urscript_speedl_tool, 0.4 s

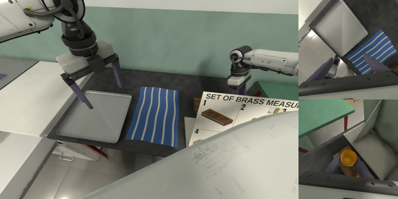R 485 473 345, 32 86 -41, -79 0 -61, 57. L -160 300 262, -1 100 0, 67 1 75, 123. Base. Camera 556, 0 79 62, 100 0 0

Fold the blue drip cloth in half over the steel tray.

speedl(in_tool([0.047, 0.000, -0.084, 0.00, 0.00, 0.00]), a=5) # right
rq_move(113) # right
speedl(in_tool([0.003, 0.014, 0.013, -0.01, 0.01, -1.09]), a=5) # left
rq_move(24) # left
set_base([0.000, 0.000, 0.000])
